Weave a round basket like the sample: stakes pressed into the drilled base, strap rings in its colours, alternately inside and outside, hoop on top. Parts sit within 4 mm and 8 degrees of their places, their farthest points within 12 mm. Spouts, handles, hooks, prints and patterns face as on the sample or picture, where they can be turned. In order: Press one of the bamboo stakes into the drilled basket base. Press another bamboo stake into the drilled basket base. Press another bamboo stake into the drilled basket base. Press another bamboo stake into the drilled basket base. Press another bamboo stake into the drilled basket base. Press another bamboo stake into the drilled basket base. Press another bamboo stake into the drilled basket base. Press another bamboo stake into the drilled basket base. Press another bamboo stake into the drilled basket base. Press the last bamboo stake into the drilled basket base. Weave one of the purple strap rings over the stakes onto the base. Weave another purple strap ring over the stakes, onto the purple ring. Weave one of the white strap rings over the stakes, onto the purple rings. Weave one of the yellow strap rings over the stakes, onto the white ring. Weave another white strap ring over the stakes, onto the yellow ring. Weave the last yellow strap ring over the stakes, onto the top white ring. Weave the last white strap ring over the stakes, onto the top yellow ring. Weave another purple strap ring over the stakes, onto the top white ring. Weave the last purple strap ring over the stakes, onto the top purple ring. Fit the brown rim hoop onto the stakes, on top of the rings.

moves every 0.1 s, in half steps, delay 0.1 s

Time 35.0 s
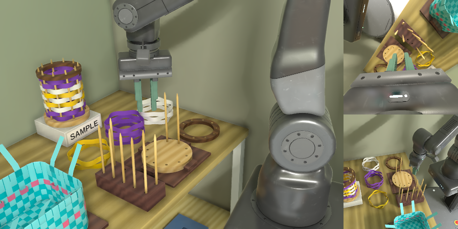C528 R478600444497600500401497487020e547487415

R493580484
R497586497
R497584500
R497568500
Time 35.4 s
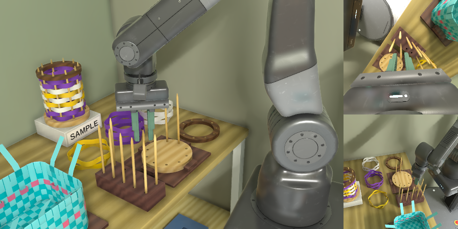C528 R476617440497600499401497487020e532489417

R500550500
R503526500
hold
hold
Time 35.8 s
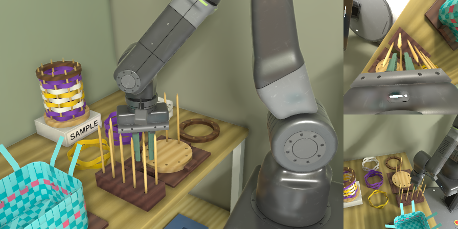C528 R476626440497600499401497487020e525491418

R500498500501500501480
hold
hold
hold
